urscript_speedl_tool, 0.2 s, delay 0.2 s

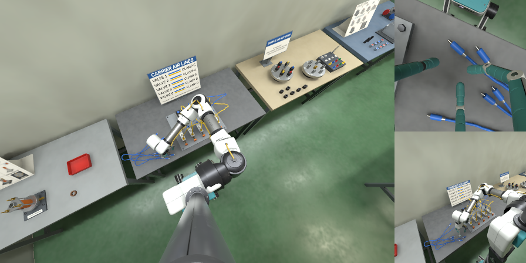R -250 1097 244, 6 100 2, -93 6 -35, 45, tips 0 -47 200, 17 10 199, -17 10 200. Base. Head -28 69. Camera 1141, 0 93 36, 100 0 0

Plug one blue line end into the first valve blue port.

speedl(in_tool([-0.092, -0.059, -0.055, -0.01, 0.04, 0.62]), a=5)
rq_move(190)
set_thumb([0.000, 0.000, 0.000])
set_index([0.000, 0.000, 0.000])
set_middle([0.000, 0.000, 0.000])
set_base([0.000, 0.000, 0.00])
set_head([0.00, 0.00])
